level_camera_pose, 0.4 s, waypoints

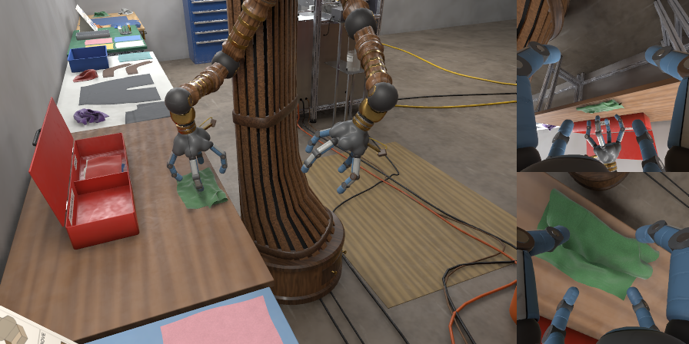R -223 671 1143, 10 98 15, 11 14 -99, 130, tips 0 -75 179, 74 0 179, 0 74 179, -74 0 179. L 192 616 1057, -51 86 10, 45 37 -81, 160, tips 0 89 179, 90 0 179, 0 -90 179, -90 0 179. Base. Camera 1599, -2 51 86, 100 3 0
R444668536510598515511514401130t500500500i500500500m500500500r500500500 L548654514449586510545537419160t500500500i500500500m500500500r500500500 B500500500

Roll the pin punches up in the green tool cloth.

R444670536521597514485517403131t500501500 L548654514449586510545537419159i501500499r500500499
